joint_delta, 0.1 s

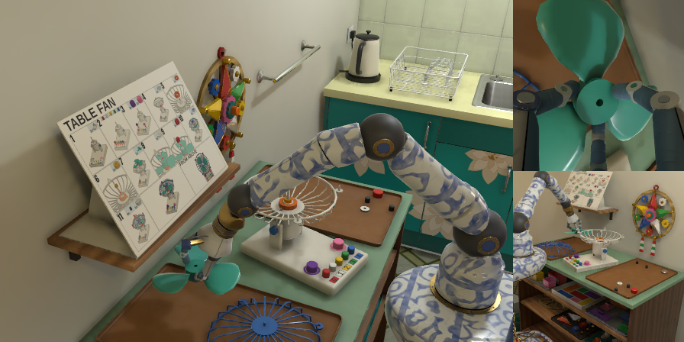R joints -26 41 -5 87 -14 24 91, 672 203 141, 49 3 -87, 47 -85 24, 44, tips 0 -32 146, 23 14 145, -27 15 146. Torso joints 542. Base. Camera 97 1158 1007, 35 -81 -47, -91 -41 2

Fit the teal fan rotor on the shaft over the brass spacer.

R509409500591501501484485t500514496i491493496m514486493 B500500500
